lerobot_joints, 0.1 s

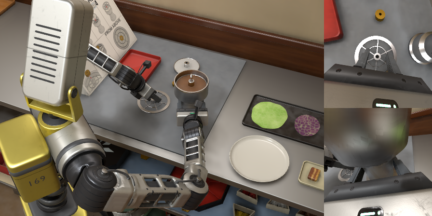R joints 58 10 -87 67 -138 -5 19, 552 159 82, 47 87 -17, 88 -47 0, 74. L joints 78 66 -106 117 -145 59 83, 465 301 39, 55 10 -83, 18 -98 0, 46. Torso joints 425. Base. Camera -73 -859 1250, 31 63 -71, 88 -47 -3
{"right_j1.pos": 57.8, "right_j2.pos": 9.6, "right_j3.pos": -87.3, "right_j4.pos": 66.6, "right_j5.pos": -137.8, "right_j6.pos": -5.0, "right_j7.pos": 19.0, "right_grip.pos": 68, "left_j1.pos": 77.8, "left_j2.pos": 66.2, "left_j3.pos": -106.3, "left_j4.pos": 117.2, "left_j5.pos": -144.8, "left_j6.pos": 58.6, "left_j7.pos": 82.8, "left_grip.pos": 42, "t1.pos": 425.1, "forward.pos": 0.0, "left.pos": 0.0, "turn_left.pos": 0.0}

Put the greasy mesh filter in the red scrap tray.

{"right_j1.pos": 57.8, "right_j2.pos": 9.6, "right_j3.pos": -87.3, "right_j4.pos": 66.6, "right_j5.pos": -137.8, "right_j6.pos": -5.0, "right_j7.pos": 19.0, "right_grip.pos": 59, "left_j1.pos": 81.6, "left_j2.pos": 68.6, "left_j3.pos": -103.9, "left_j4.pos": 120.4, "left_j5.pos": -139.2, "left_j6.pos": 61.7, "left_j7.pos": 78.3, "left_grip.pos": 42, "t1.pos": 425.1, "forward.pos": -0.3, "left.pos": 0.0, "turn_left.pos": 0.0}
